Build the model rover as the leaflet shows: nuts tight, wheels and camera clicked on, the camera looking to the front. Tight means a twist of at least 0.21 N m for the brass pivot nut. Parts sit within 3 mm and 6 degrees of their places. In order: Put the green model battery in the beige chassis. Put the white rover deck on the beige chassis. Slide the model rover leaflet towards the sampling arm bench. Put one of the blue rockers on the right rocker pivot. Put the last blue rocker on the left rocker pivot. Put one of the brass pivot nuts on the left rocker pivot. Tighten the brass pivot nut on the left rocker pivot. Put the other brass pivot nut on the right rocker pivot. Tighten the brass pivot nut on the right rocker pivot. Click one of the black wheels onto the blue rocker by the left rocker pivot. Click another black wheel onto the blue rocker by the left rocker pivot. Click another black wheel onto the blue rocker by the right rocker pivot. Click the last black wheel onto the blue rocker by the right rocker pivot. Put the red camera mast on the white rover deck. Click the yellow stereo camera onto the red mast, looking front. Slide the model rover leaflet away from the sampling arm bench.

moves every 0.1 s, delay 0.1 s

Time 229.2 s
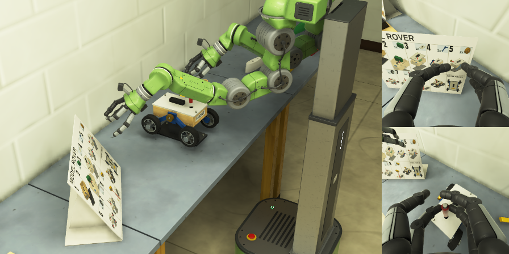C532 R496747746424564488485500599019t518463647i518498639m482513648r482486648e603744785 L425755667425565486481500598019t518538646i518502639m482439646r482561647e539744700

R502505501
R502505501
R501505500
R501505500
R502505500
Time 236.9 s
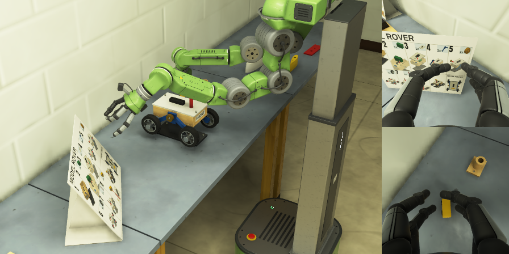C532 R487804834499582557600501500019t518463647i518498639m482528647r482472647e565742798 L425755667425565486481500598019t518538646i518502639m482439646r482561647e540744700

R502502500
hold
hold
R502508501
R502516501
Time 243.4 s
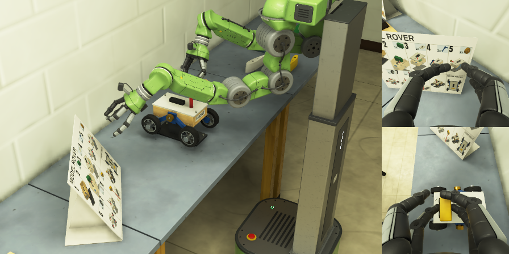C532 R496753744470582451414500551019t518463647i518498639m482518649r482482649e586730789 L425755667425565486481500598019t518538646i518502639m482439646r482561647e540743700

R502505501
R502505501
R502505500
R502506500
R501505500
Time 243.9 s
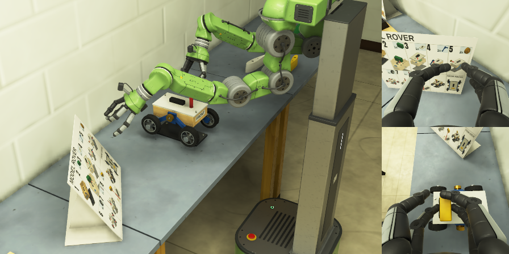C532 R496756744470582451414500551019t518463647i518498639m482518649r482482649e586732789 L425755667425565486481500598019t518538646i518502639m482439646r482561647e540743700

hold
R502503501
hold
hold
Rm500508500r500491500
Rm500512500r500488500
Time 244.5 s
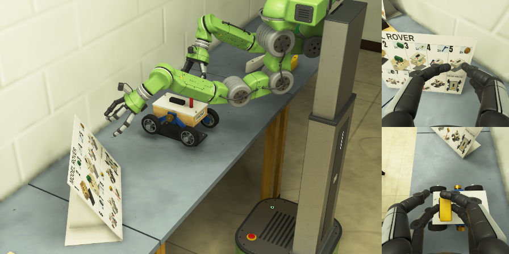C532 R497756745470582451414499551019t518463647i518498639m482518649r482483649e586732790 L425755667425565486481500598019t518538646i518502639m482439646r482561647e540743700

hold
Rm500511499r500489499
Rm500506498r500495498
Rm500502498r500498498
hold
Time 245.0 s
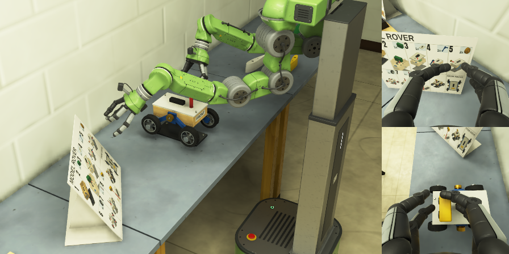C532 R496757744470582451414500551019t518463647i518498639m482531648r482469648e587732790 L425755667425565486481500598019t518538646i518502639m482439646r482561647e540743700

hold
hold
R506497511
R511496520
R509499516
R505505506
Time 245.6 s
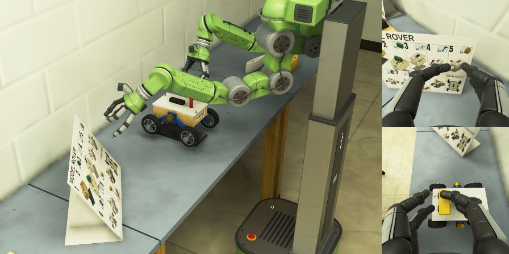C532 R498757748470582451414500551019t518463647i518498639m482531647r482469647e589733791 L425756667425565486481500598019t518538646i518502639m482439646r482561647e540743700

R501509501
R499512500
R499512500
R500513500i500506505
Ri500511508
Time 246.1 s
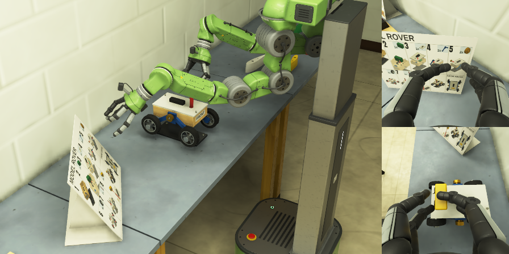C532 R498759750470581450414499551013t518463647i518491634m482531647r482469647e589734792 L425755667425565486481500598019t518538646i518502639m482439646r482561647e540743700

R502509501i500515509
R503504501i500516509
R504498500i500516509
R503493500i500516509
R503491500
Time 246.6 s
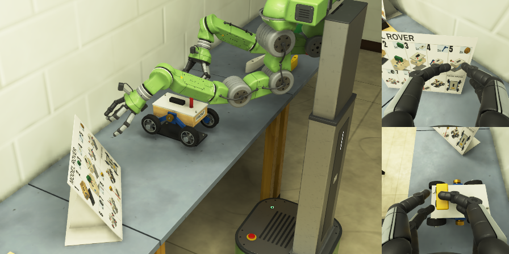C532 R499759750470581450414500551018t518463647i518497636m482531647r482469647e589734792 L425755667425565486481500598019t518538646i518502639m482439646r482561647e540743700

R502493500i500505505
Ri500496501
Ri500491497
Ri500491496
R502499501
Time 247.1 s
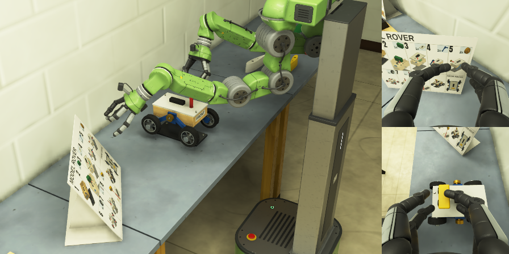C532 R499756750470582451414500551025t518463647i518504643m482531647r482469647e589732792 L425755667425565486481500598019t518538646i518502639m482439646r482561647e540743700

Ri500497498
hold
hold
R502502500
R501506500
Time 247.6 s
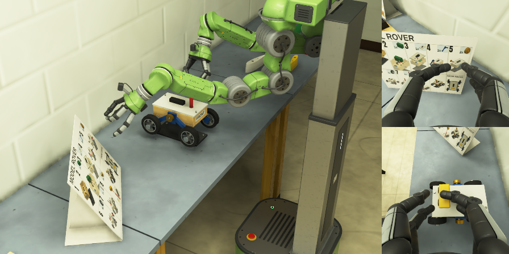C532 R499756750470582451414500551019t518463647i518498639m482531647r482469647e589732792 L425755667425565486481500598019t518538646i518502639m482439646r482561647e540743700

R500511500
R499514500
R499516501i500502502
R500516501i500507506
R501515501i500511508
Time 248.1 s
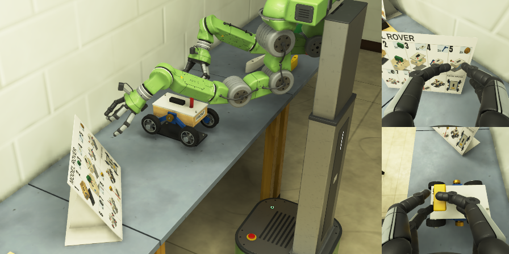C532 R498760750469581450414499551011t518463647i518490632m482531647r482469647e589734792 L425755667425565486481500598019t518538646i518502639m482439646r482561647e540743700

R502513501i500516509
R503505501
R505497500
R505491500i500515509
R504489500i500511507
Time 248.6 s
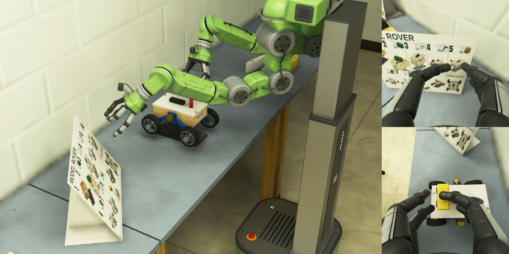C532 R499759750470582450414500551020t518463647i518499636m482531647r482469647e589734792 L425756667425565486481500598019t518538646i518502639m482439646r482561647e540743700

R503491500i500503504
Ri500495501
Ri500492498
Ri500493497
hold
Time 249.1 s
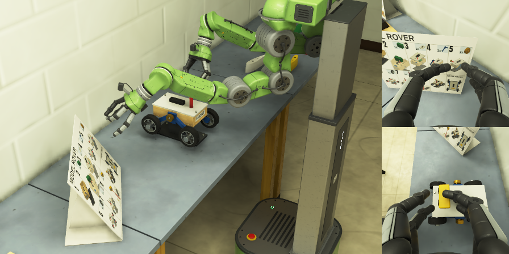C532 R499756750470582451414500551022t518463647i518501641m482531647r482469647e589732792 L425755667425565486481500598019t518538646i518502639m482439646r482561647e540743700

Ri500498499
hold
R502498501 L502498503499501499500t500498500i500479506m500503500r500498500
R503489504 L502496514495506495500i500462507m500509500r500492500
R506480510500502500500 L501494527489512489500i500465506m500513500r500488500
R510476526502507498500 L500492540485518483500m500513500r500488500
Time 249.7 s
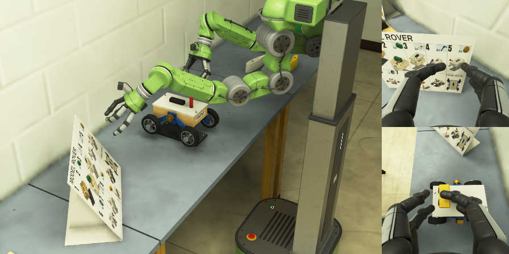C532 R499755750470582451414500551019t518463647i518498639m482531647r482469647e589731792 L425755669427567486485504599034t518537646i518486644m482442646r482558647e540742701

R514479542504513496500 L499491548483523480500m500513500r500488500
R517487554505518495500 L499490552483526479500m500512500r500488500e471476513
R518495560505520495500e507504506 L500491552485528478500i500499500m500501500r500494500e469474515
R519499562505521496500 L500491551487529479500t500491499i500512498m500511499r500489499
R519502562505522497500 L500492550489530479500t500500501i500499500m500502500r500498500
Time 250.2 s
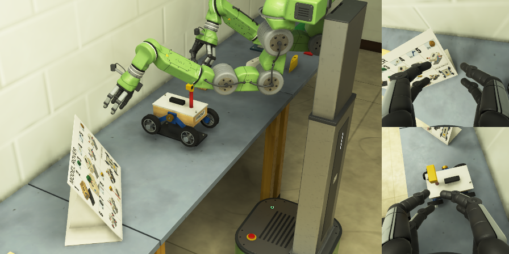C532 R506746772465586464429501570019t518463647i518498639m482531647r482469647e595731797 L425752693448585490531530590055t518536646i518465647m482460646r482541647e527731707

R519501562505522497500 L499490551491531480500t500499500i500502500m500505500r500495500
R519501562505522498500 L499491551493532480500t500505501i500494501m500500501r500499501
R519502562505522499500 L499492551495533481500r500499500
R520503562504522499500 L500492550497532482500t500502500e467466521
R521504562504522500500 L500492545499529484500e469472520
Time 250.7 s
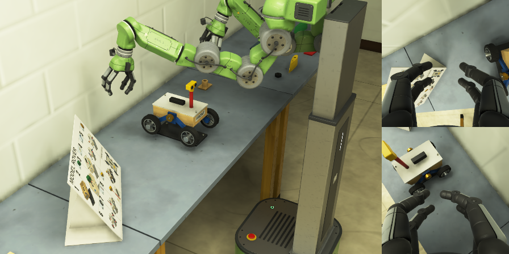C532 R515747805457589485461496592019t518463647i518498639m482531647r482469647e603736802 L425749720478597496583521552054t518535647i518466647m482464647r482536647e512712717

R521504562504522501500e506505504 L500492538500525487500e473477518
R520504562504522502500 L501493528501519491500
R521503562504522503500 L501494519501513494500
R522505561504522504500 L502498510501506497500
R522505561504522505500
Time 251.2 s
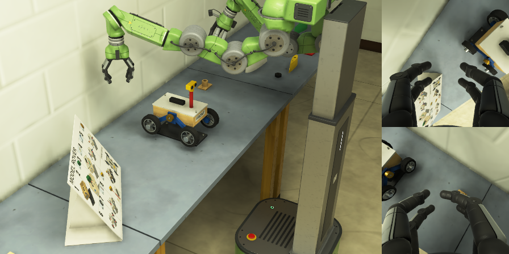C532 R524749837453588507498491600019t518463647i518498639m482531647r482469647e609740806 L425746738500600499599501514055t518536647i518465647m482464647r482536647e500700725

R521506561504522506500 L502499500
R521506561503521507500
R521506562503521507500
R521505562504521508500
R521506562504521509500
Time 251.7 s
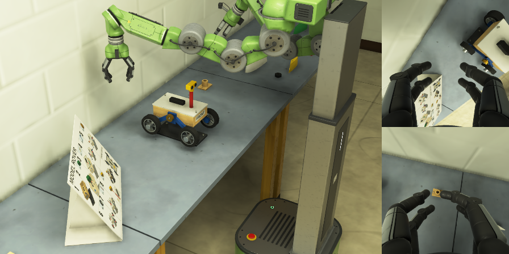C532 R534751869451582529536489593019t518463647i518498639m482531647r482469647e612745810 L425746739500600500599500513055t518536647i518465647m482464647r482536647e500699726

R521506562504520510500
R521506562504520511500
R521505560504520511500
R519505554504517510500
R516504546503514509500
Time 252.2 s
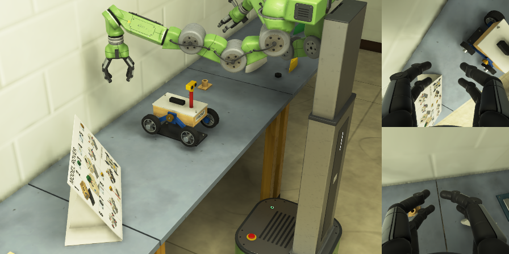C532 R544754902452572550568494573019t518463647i518498639m482531647r482469647e612749817 L425746739500600500599500513055t518536647i518465647m482464647r482536647e500700726

R513503535503511508500
R510502524503508506500
R506501513
hold
hold
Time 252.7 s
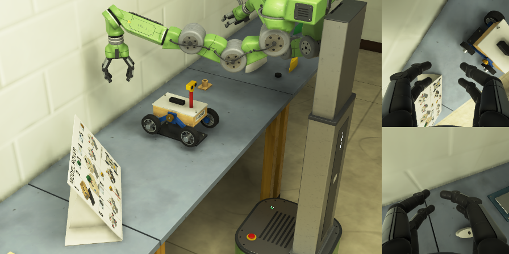C532 R550755918453565560579500561019t518463647i518498639m482531647r482469647e613751821 L425746739500600500599500513055t518536647i518465647m482464647r482536647e500699726

hold
hold
hold
L502499499
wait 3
B499502500
B498507500
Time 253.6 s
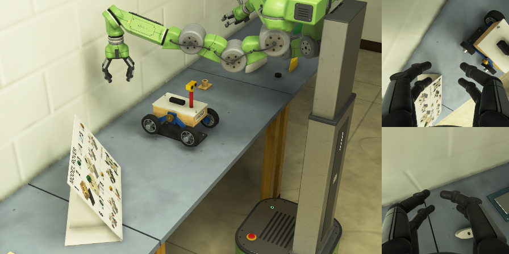C532 R550755918454564561579500561019t518463647i518498639m482531647r482469647e613751821 L425746739500600500599500513055t518536647i518465647m482464647r482536647e500700725

B496515500
L501500497 B493524500
B490533500
B488540500
B487547500
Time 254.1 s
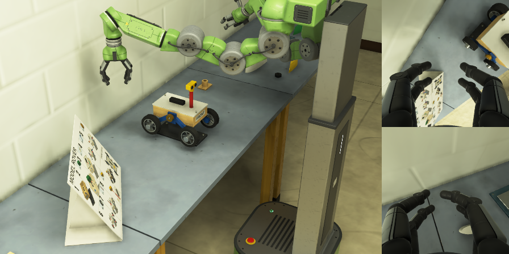C532 R548756910453565560579500561019t518463647i518498639m482531647r482469647e610751811 L423746730500600499599500513055t518536647i518465647m482464647r482536647e497700716

B485552500
B484557499
B482561499
B482564500
B481565500
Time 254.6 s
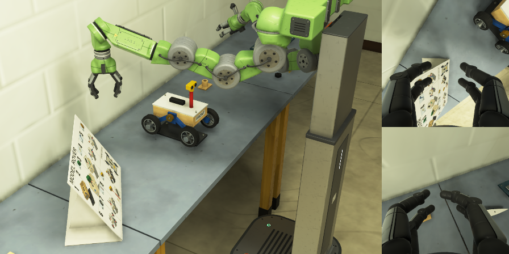C532 R541756882454565561580500561019t518463647i518498639m482531647r482469647e603751784 L415746702500600500599500513055t518536647i518465647m482464647r482536647e490700689

B481566500
B481566500
B481564500
B482561499
B483557499
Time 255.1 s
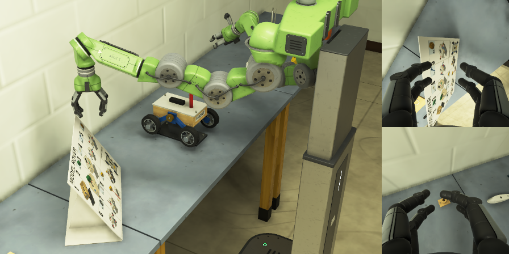C532 R531755847454564561580500561019t518463647i518498639m482531647r482469647e594751750 L406746667500600500599500513055t518536647i518465647m482464647r482536647e481700654

B485553500
L502499501 B487546500
B489540500
B490533500
B492525500
